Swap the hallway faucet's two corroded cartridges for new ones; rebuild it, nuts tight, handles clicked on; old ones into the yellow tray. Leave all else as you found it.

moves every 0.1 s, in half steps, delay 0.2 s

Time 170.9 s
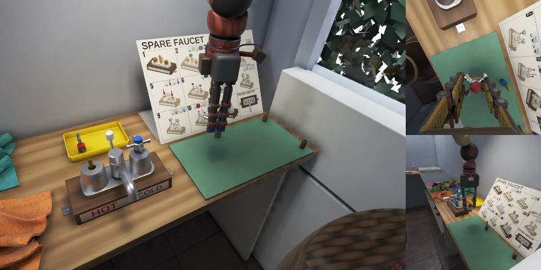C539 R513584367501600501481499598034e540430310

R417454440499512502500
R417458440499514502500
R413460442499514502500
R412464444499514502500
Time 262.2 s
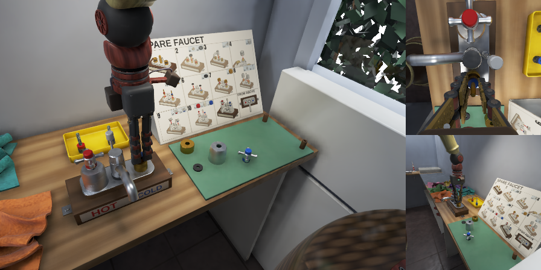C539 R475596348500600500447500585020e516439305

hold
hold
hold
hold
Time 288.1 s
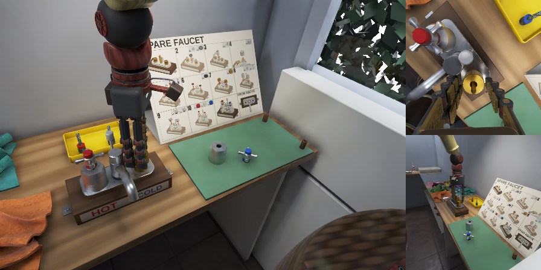C539 R475596347500600500507500600046e516439305

R501498498500390500500
R501496498500386500500
R504496498501386498500
R504496498501386498487
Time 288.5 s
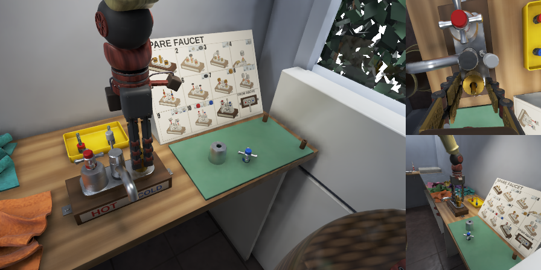C539 R475597347500600500449500586046e516439305

R503496497500386500500
R503496497500394500500
R503496500500432500500
hold
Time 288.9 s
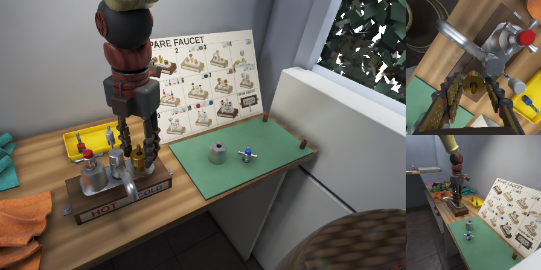C539 R475597347500600500402500522045e516439305

R501496498500496500500
hold
hold
hold
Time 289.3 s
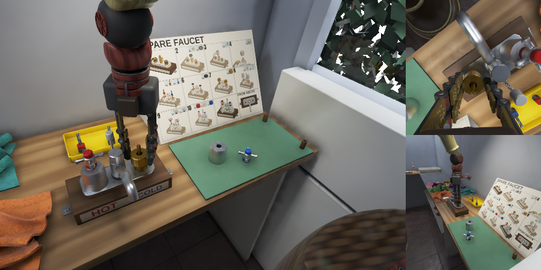C539 R475597347500600500400500502040e516439305

R504498498500500500490
hold
hold
R504498498500544500500
R504498498500590500500
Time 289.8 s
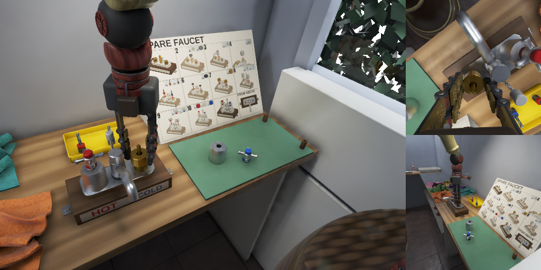C539 R475597347500600500400500502039e516439305

R504496498500612500500
R504496498500614500500
R504496498500614500500
R503496497500614500510
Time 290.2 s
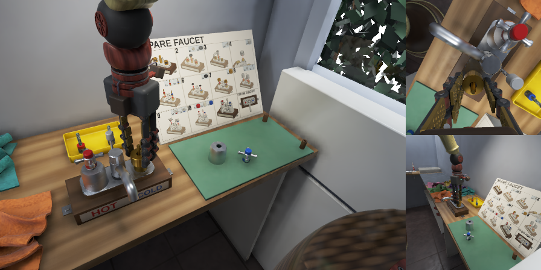C539 R475597347500600500419500558039e516439305

R503496497502614501507
R504496495500608503500
R504496495500570503500
R503496500500520500500
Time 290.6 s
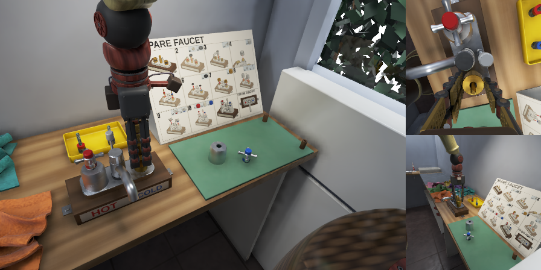C539 R475597348501600500476500597039e516439305

R502498501500458500500
R500498500500412500500
R501496498500390500500
R503496497501386498500
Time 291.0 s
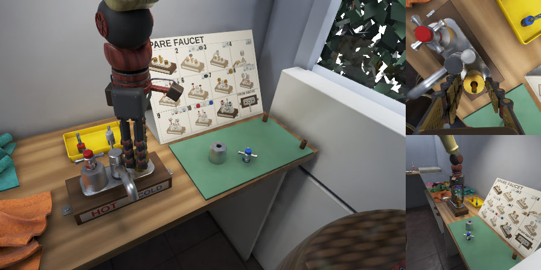C539 R475597347500600500495500600046e516439305

R504496498501386498500
R503496497500386500486
R501496498500386500500
R503496500500394500500
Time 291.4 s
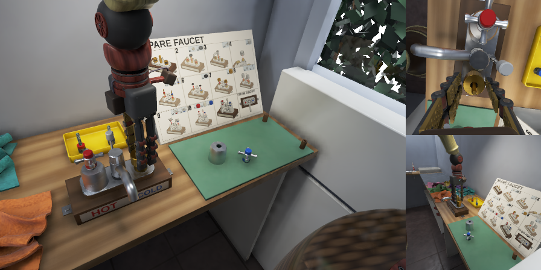C539 R475597347500600500419500559046e516439305

R503496500500432500500
R501496498502480501500
R503498497500540500500
R503498497500586500500
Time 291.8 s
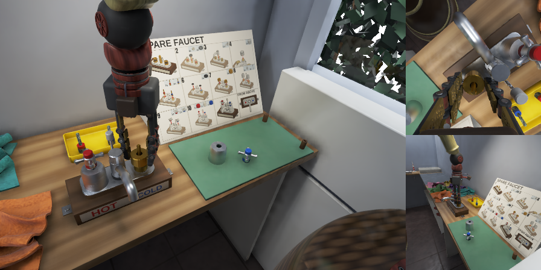C539 R475597347500600500400500502040e516439305

R503498497499610502500
R503498497499616502490
R503498497499616502500
R503498497502614501510
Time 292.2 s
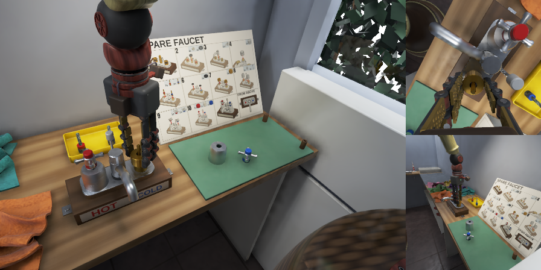C539 R475597347500600500419500558039e516439305

R503496497502614501507
R503496497500606503500
R503496497500568503500
R504496498499520502500
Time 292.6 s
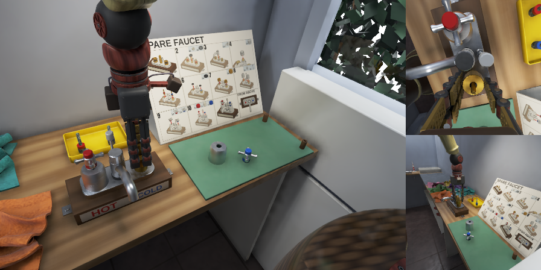C539 R475597348501600500477500597039e516439305

R503496500500460500500
R503498500500414500500
R501498498500390500500
R501496498500386500500
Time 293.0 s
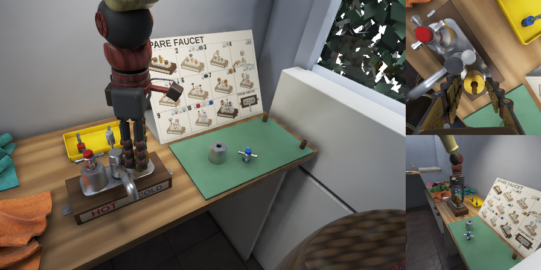C539 R475597347500600500487500599046e516439305

R501496498500386500500
R503496500502386501486
R504496498502386501500
R504496498501392498500
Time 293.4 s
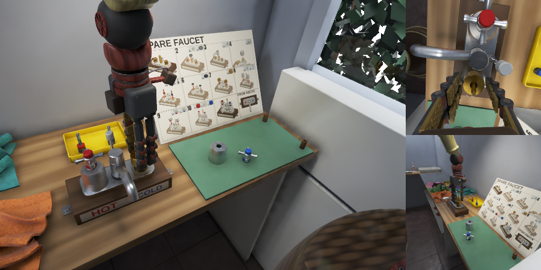C539 R475597347500600499419500559046e516439305

R503496497501430498500
R503498497500480500500
R503498497500542500500
R503498497500588500500
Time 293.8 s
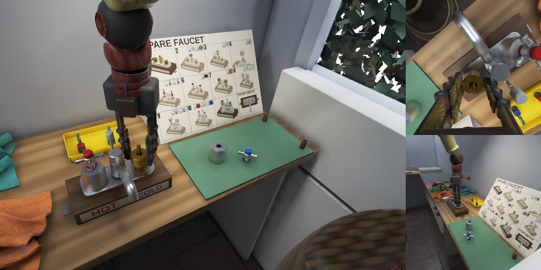C539 R475597348500600500400500502040e516439305

R503498497499610502490
R503498497499614502500
R503498497500614503500
R503498497500614503510
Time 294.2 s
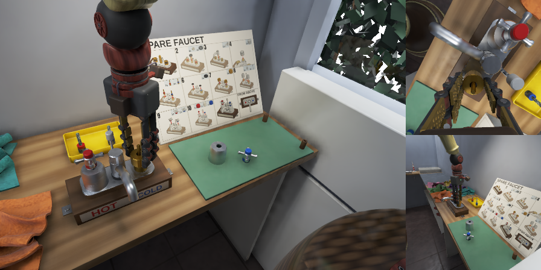C539 R475597347501600500413500550039e516439305

R503498497500616503506
R503498497500608503500
R503498497502568501500
R504496498502520501500
